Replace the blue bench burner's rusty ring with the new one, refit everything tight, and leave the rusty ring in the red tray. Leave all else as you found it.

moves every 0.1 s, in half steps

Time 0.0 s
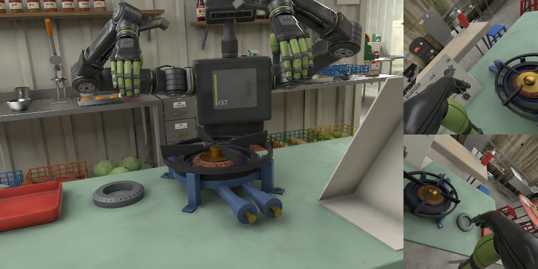C514 R454524482500600501509501400096t515488623i521606624m504606625r487607622l472604602e401518542 L548516460501600500490500600096t515512623i521394624m504394625r487393622l472396602e607499518

R502498503 L502498503
B502496503
B508487511
B516474522
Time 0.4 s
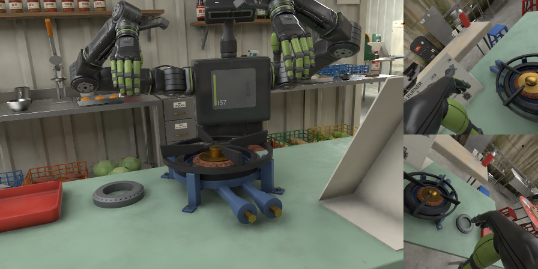C514 R454523479499600500511500401096t515488623i521606624m504606625r487607622l472604602e400518539 L549515459501600500488500599096t515512623i521394624m504394625r487393622l472396602e606499518

R494502494 B523463532
B527455539
B530451542
B530451542
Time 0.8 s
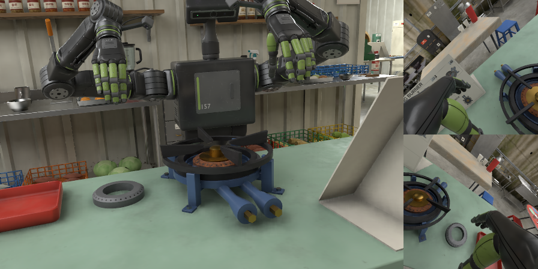C514 R448524455500600501523501403096t515488623i521606624m504606625r487607622l472604602e389518512 L545516447501600500476500597096t515512623i521394624m504394625r487393622l472396602e597499514

B528456539
L506498503 B523464532
B516474523
B508486512
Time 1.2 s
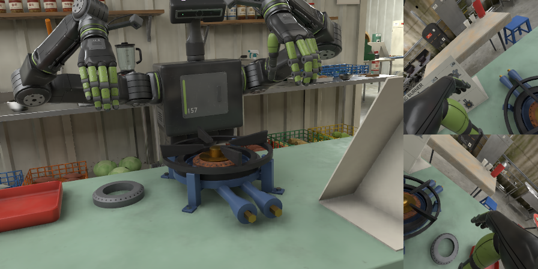C514 R448524438500600501532501405096t515488623i521606624m504606625r487607622l472604602e383518487 L544516438501600501468500595096t515512623i521394624m504394625r487393622l472396602e590499510

hold
hold
hold
hold
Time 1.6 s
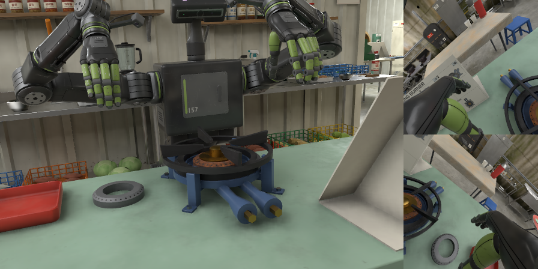C514 R448523439499600500532500405096t515488623i521606624m504606625r487607622l472604602e383518486 L545515440501600500468500595096t515512623i521394624m504394625r487393622l472396602e589499510

hold
hold
hold
hold
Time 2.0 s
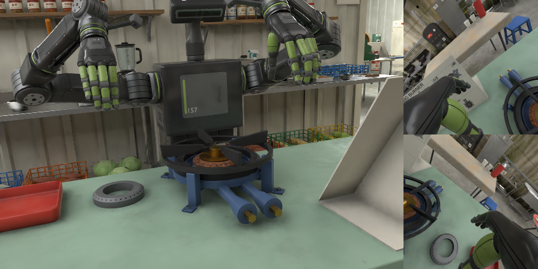C514 R448524439500600501532501405096t515488623i521606624m504606625r487607622l472604602e383518486 L544516439501600500468500595096t515512623i521394624m504394625r487393622l472396602e588499509

hold
hold
hold
Ri501500500r500489501l500498501
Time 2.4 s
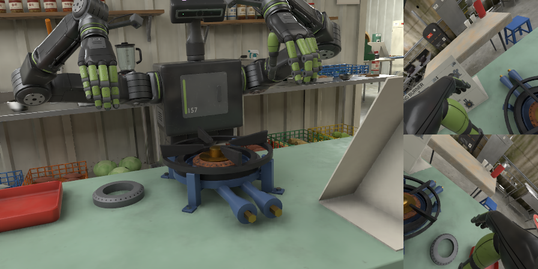C514 R448524439500600501532501405096t515488623i521606624m504606625r487606622l472604602e383518486 L544516439501600500468500595096t515512623i521394624m504394625r487393622l472396602e589499509

Ri502500500m501500500r500458494l502476507
Ri502500500m502500500r502437467l506446496
Rm502500500r503450448l507439468
Rr502477457l505462455
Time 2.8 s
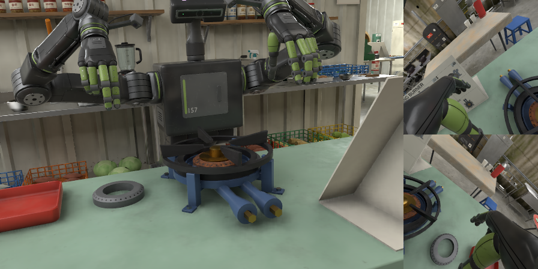C514 R448524439500600501532501405096t515488623i523606624m506606625r490540580l478541586e383518486 L544516439501600500468500595096t515512623i521394624m504394625r487393622l472396602e588499509

Rl501489465
Rl500500486
Rt500501500i501499500m500499500r500501495l500501494 Lt500499500i500501500m500501500r500501500l500501500
R508502502499500498500t500512501i500485501m500488500 L496506509497500502500t500489501i500512501m500512500r500512500l500509505
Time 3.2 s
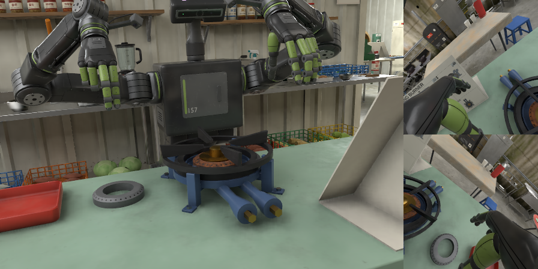C514 R448524439500600501532501405096t515489623i524604625m506605625r490540568l478539561e383518486 L544516439501600500468500595096t515511623i521396625m504395625r487394622l472397603e588499509

R522510502499500494500i500485501 L489520518492500507500t500488501i500514501r500512500l500508504
R543520503497498486500t500514501i500487500m500488500 L479540528486502512500t500486501i500513500m500512500r500512500
R565532502494498481500t500512500i500489500m500488500 L470558540480502518500t500487500i500512500m500512500r500512500l501511503
R568536503494498478500t500513500i500488500m500488500 L468558541480502518500t500488500i500512500m500512500r500512500l500513502
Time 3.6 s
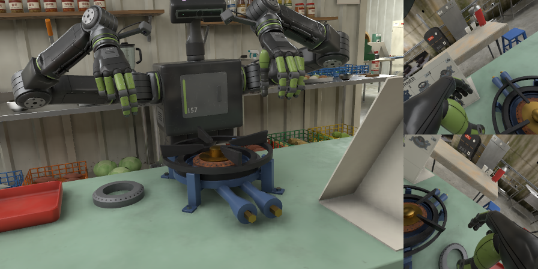C514 R459530438511599498532494406066t515506624i523585625m506588625r490540566l478539560e383520485 L538526445491599489469508595065t515493624i521414625m504412625r488412622l473412609e596506512

R557532503495498480500t500513500i500488500m500488500 L477540529486502512500t500488500i500512500m500512500r500512500l500512501
R544524501496500484500t500512500i500488500m500488500 L476538527491502508500t500489500i500512500m500512500r500512500l500508499
R538520502496500489500t500510500i500495500m500488500 L469552534492500509500t500490500i500505500m500512500r500512500l500508499
R549524502497500490500t500507500i500495500m500495500 L469554536493500508500t500492500i500505500m500505500r500505500l500503500
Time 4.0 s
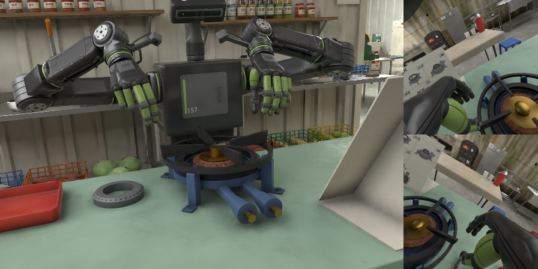C514 R469535438522598495532488406038t515520624i523573625m506573625r490540566l478539560e383523484 L532537451484597481468513594039t515480624i521426625m504427625r488427622l473425609e600513513

R567534501498500492500t500502500m500496500 L475544530t500498500i500503500m500504500r500504500l500504500
R565534502499498494500i500499500 L485526518t500501500i500501500m500501500
R549524502t500506499i500496500m500494499r500500498l501500498 L493510508t500494498i500504499m500504499
R526510501t500501500i500499500m500499500r500500499l501500500 Lt500499500i500501500m500501500
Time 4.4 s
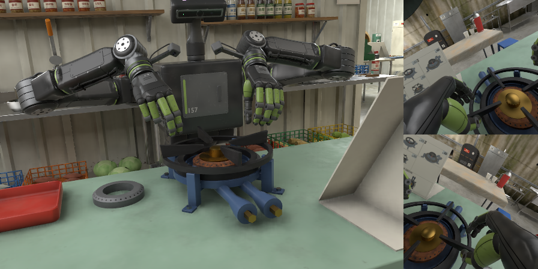C514 R481542437525597494532486406030t515524624i523569625m506569625r490540565l479539559e389524478 L529542453483597480468514594031t515476624i521430625m504430625r488429622l473427609e600516512

R511502503t500507499i500496499m500497499r500500499l500500499 Lt500492499i500504500m500502500
Rt500498500i500501500m500502500r500500501l500500501 L502498503t501488498i500506499m500503499
Ri500502500 Lt500501500i500499500m500499500
hold
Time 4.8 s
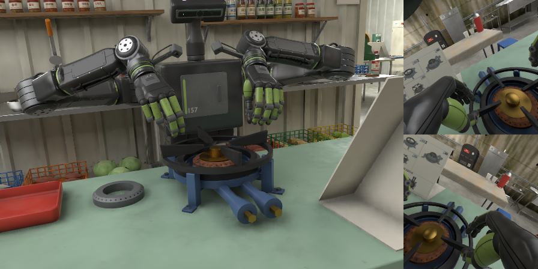C514 R482542438525597494532486406031t515524624i523570625m506570625r490540566l479539560e390524477 L529542454484597480468514594024t515471623i521432625m504431625r488429622l473427609e600516512

Lm500498501
hold
R502496503 L502496503
hold
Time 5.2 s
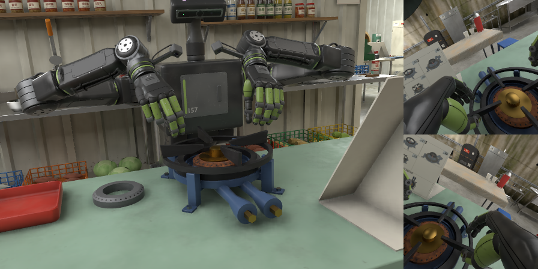C514 R482542438525597494532486406033t515523624i523570625m506570625r490540566l479539560e390524477 L529542454484597481468514594032t515476624i521430625m504430625r488429622l473427609e600516512

R502496503
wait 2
R497510499t500501500i500499500m500499500 L504512503t500499500i500501500m500501499r500504500l500504500
R496526497t501508499i500497499m500497499r500500499l500500499e487506510 L506528503t501492499i500503499m500503499
R496536497t500504500i500496500m500496500r501500500l501500500 L504538503t500497500i500504500m500504500
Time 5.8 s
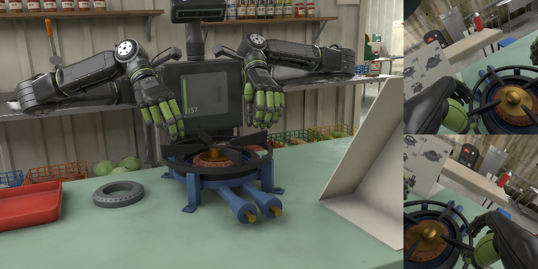C514 R481545437525597494532486406030t515525624i523569625m506569625r490540566l479539560e389525478 L530545454484597481468513594029t515474624i521431625m504431625r488432622l473430609e601518513

R497538499t500507499i500497500m500497500r500500499l500500499 L504538503t500493499i500503500m500502500r500503500l500503500
R498536501t499501501i500498501m500497501r500500501l501500500 L502536503t499499501i500502501m500503501r500505500l500504500
R501526502t500502501i500496501m500496501 L502528503t500498501i500504500m500504500r500505500l500505500
R502514503t500502501i500496500m500496500 L501516502t500499501i500504500m500505500r500505500l500505500
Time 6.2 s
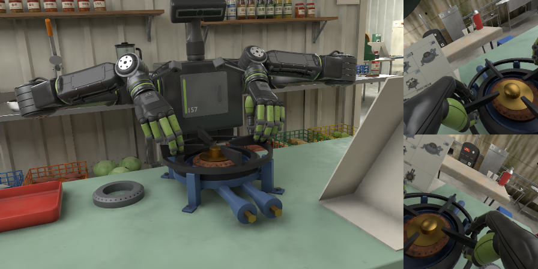C514 R481553437525597494532486406021t515529624i523566626m506565625r490540566l479539559e388527479 L530553454484597481469513594020t515470624i521435625m504435625r488437622l473434609e602522513

R502504503t500504500i500494500m500495500 Lt500496500i500505500m500505500r500505500l500505500
Rt500505500i500493500m500495500 Lt500495500i500504500m500505500r500505500l500505500
Rt500505500m500495500 Li500505500m500505500r500506500l500505500
Rt500504500i500493500m500495500 Lt500496500i500505500m500505500r500501500l500505500
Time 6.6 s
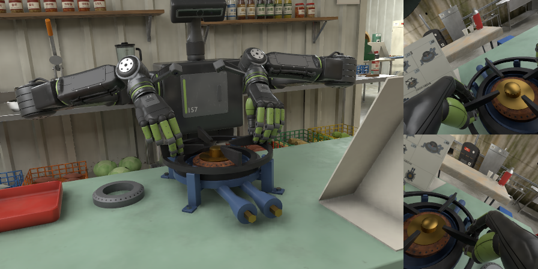C514 R481553437525597494532486406010t515535625i524559626m506559626r490540567l479539559e388528479 L530553453484597480468514594010t515465624i521440625m504441626r487441622l472441609e602522513

Rt500505500i500498499m500495500 L500500504t500495500i500501500m500500499l500505500
Rt500505500m500499500 Li500499500l500505500
Rt500507498i499493498m500496498r500500499 Lt500495500
Rt502518492i497486495m500490494r500500497l500500498 Lt500495498i500505498m500503499r500502499l501500500
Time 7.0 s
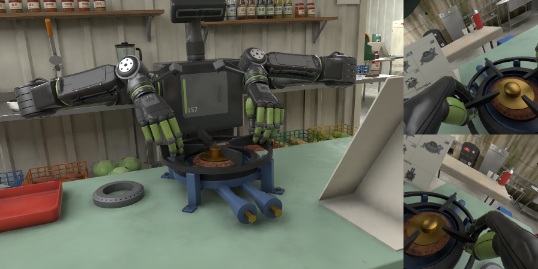C514 R481553437525597494532486406005t515538625i524558626m506557626r490540566l479539559e388528479 L530553454484597480469514594007t515461625i521440626m504440625r487441622l472447609e602522513

Rt503528485i496480492m499484491l500500497 Lt502484493i499513496m500507498r500504499l500499500
Rt504530485i496481492r500500497 Lt503473486i499518493m500510496r501505498
Rr500500497l501500497 Lt504471485i499518493r501505498
Rr500500497
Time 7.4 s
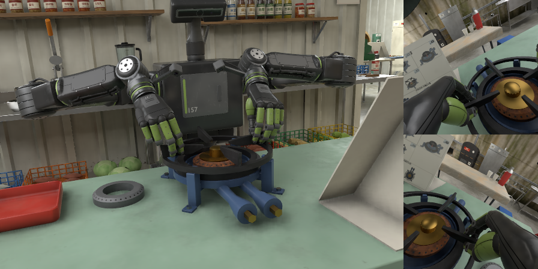C514 R481554436525597494531486406002t516538624i526555626m506555625r490540563l479539556e388528479 L530554454484597481469514594002t515459624i521442625m503442625r488442621l472446609e602523513

R500494504r500500497l500501498 L502496503
R500486504r500500497l500500498 L502488503t503472486
R502474503 L501476502498500501500
R502464503t503530485i493482492r500501497l500501498 L501466502
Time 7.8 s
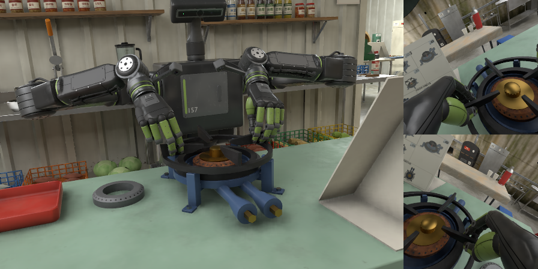C514 R481552436525597495531487406002t516538624i526555626m506555625r491540559l479539553e388527479 L530552453483597481469513594002t515459624i521442625m503442625r488442621l472446609e602522513

R501464506 L500466504
R500478504 L500478504
R501486502r499501499l500501499
L503490501
